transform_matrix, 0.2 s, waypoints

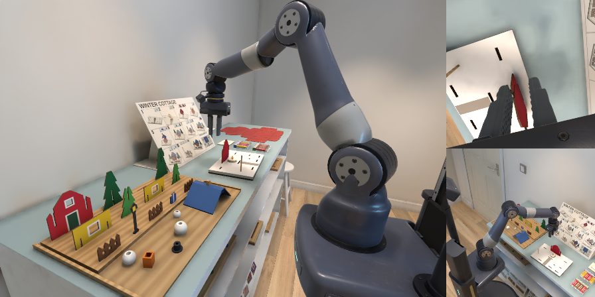R 499 -281 159, 1 -1 -100, 100 -8 1, 22. Base. Camera 244 523 356, 25 -92 -30, -96 -27 3
matrix: 0.075 0.997 0.007 0.499 0.997 -0.075 -0.010 -0.281 -0.009 0.008 -1.000 0.159; gripper: 0.022
base: 0.000 0.000 0.000

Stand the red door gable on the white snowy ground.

matrix: 0.075 0.997 0.010 0.520 0.997 -0.074 -0.007 -0.229 -0.007 0.011 -1.000 0.163
